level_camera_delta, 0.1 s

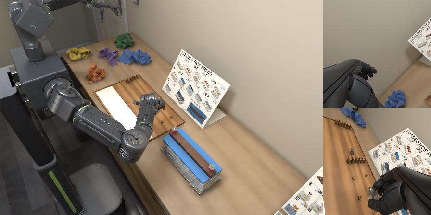R -27 932 890, 1 100 3, 37 -3 93, 11, tips 13 29 104, 20 51 105, 5 52 105, -8 36 47, -18 35 42. L -300 630 1355, 18 98 9, -87 20 -46, 81, tips 13 10 103, 18 -89 104, 3 -90 105, -11 -90 102, -24 -88 86. Base. Camera 1082, 0 71 70, 100 0 0

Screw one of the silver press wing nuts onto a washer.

R546468438499536501489t502517494i499492497m500491496r500500500l501499501 L500500500500500500500 B500500500
